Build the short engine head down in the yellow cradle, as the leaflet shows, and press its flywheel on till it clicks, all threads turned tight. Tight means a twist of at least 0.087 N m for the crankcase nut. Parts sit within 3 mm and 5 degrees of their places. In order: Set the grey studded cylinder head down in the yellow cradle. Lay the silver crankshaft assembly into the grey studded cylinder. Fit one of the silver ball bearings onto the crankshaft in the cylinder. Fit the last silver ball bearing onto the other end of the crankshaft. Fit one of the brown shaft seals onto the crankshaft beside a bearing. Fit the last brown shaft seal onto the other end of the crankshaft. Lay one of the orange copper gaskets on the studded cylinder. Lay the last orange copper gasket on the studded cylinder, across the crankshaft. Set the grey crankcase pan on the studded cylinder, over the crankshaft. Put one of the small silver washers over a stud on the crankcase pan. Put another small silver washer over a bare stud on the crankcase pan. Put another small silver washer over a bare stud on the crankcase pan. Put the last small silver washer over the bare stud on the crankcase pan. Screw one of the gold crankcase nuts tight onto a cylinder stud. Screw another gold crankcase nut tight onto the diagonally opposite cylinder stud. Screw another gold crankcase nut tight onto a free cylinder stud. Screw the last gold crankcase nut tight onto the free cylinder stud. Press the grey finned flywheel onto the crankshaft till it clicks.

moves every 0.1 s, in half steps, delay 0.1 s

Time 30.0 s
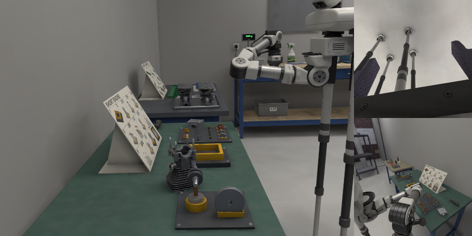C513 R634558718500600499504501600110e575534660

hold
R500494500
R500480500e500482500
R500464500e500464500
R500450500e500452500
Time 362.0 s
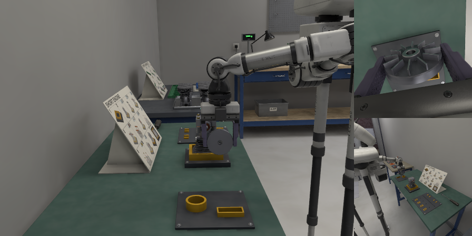C513 R530576493500600500600500495079e618503474

R496452611e465490505
R496450611e456500504
R496450611e449496507
R496452611e444490510
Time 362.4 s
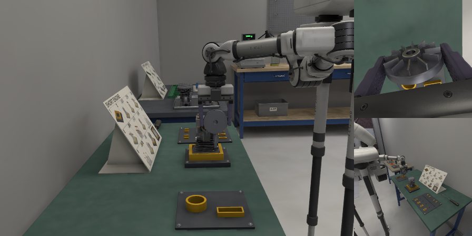C513 R530566516500600500600500494079e612502475

R496454611e432498511
R497464614e424500516
R497478617503502499500
R498490620
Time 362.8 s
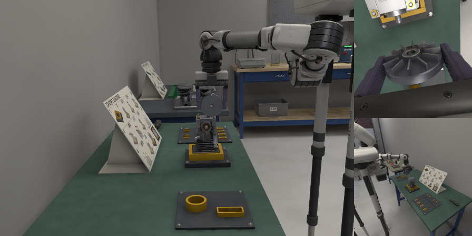C513 R529557538500600500600500494079e598501477

R497496621e407494540
R497498621500502500500e397512544
R495502620e398508554
R497510617
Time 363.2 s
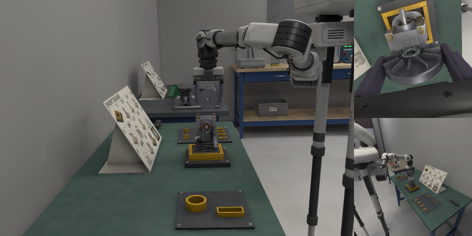C513 R528557563500600500600500493079e579499485

R497524607
R499552569
R496578527
R498586496
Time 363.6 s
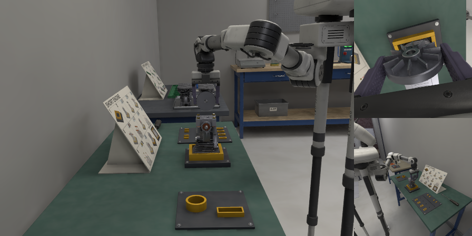C513 R528564581500600499600500493079e563498498

R499576487e493538488
R501558488e496534488
R498540492
R499520494
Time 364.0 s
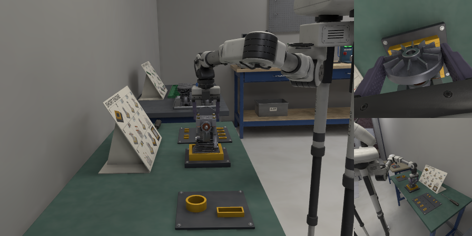C513 R528579579500600500600500493079e560506496

hold
hold
hold
R502502494500502500500
R501504488
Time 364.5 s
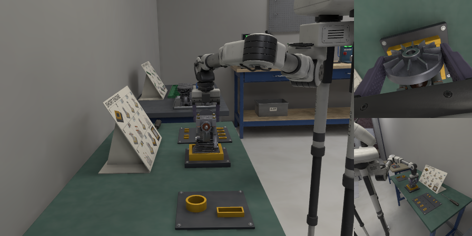C513 R527580579500600500600500493079e560507496

R500504483
R498500479
R498500472
R498500467
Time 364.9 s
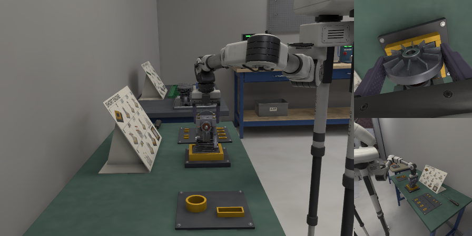C513 R527581576500600500600500492079e562507494

R499500470
R498500479
R499502487
R499502487
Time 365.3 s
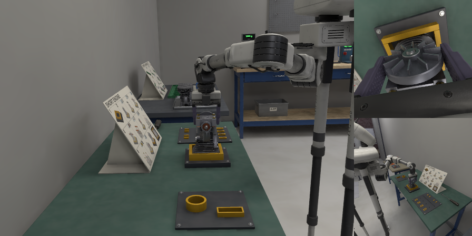C513 R527581570500600500600500492079e567507490

hold
R498502492498496499500
R498504492497494501500
R498504492497494501500
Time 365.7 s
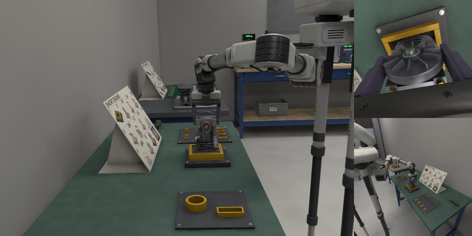C513 R527581570500600501600500492079e568508490

hold
hold
hold
R501504496
R500504500
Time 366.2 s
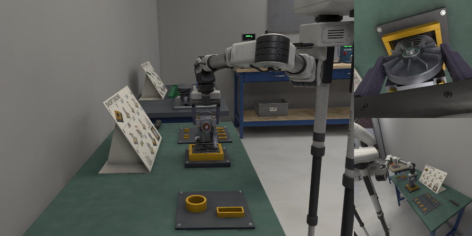C513 R526581570500600501600501494079e567507490

R501504503
R501502506498498499500
R501502506
hold
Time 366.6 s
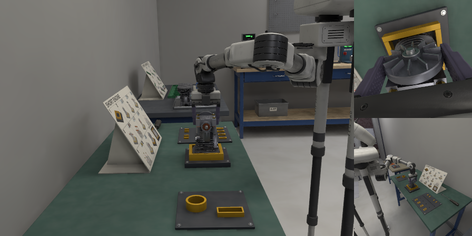C513 R526581570499600500600500494079e566507491

hold
hold
hold
R500500500
R501500496503498499517
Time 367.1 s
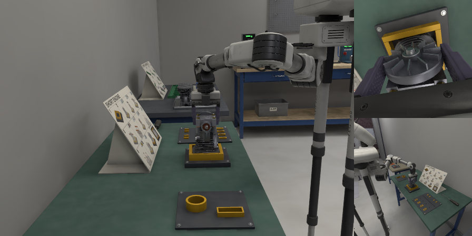C513 R526581570500600499600500495079e566507491

hold
R499500497500500500500
hold
R500500500
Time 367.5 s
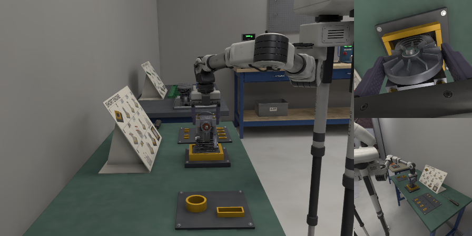C513 R526581570500600500600500495089e567507490

hold
R500498500
R500490500
R500476500
R500452500
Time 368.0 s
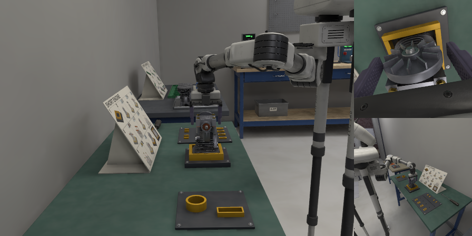C513 R526580570500600500600500495096e567507490

R500430500
R500418500
R502420501
R500438500e509484501
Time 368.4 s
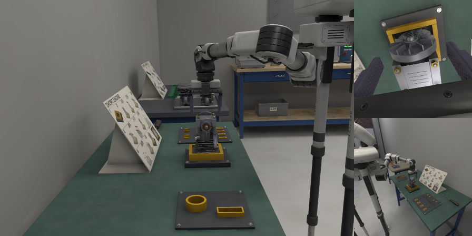C513 R526568570500600500600500495096e570501491

R500462500e504492501
R500484500
R500494500
hold
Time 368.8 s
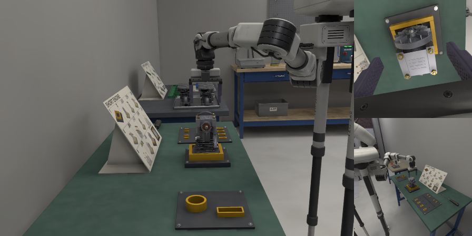C513 R526558570500600500600500495096e571498491

hold
hold
hold
hold
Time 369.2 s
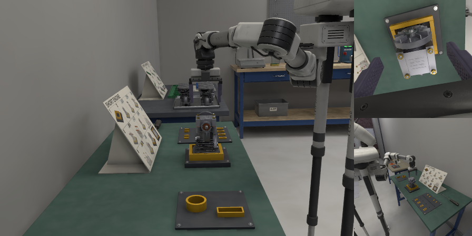C513 R526558570500600500600500495096e571498491

hold
hold
hold
hold
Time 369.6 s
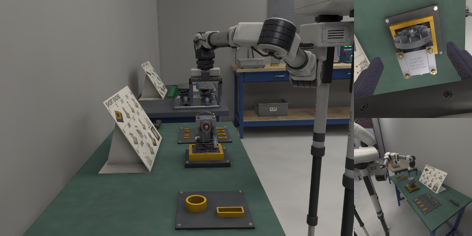C513 R526558570500600500600500495096e571498491

done
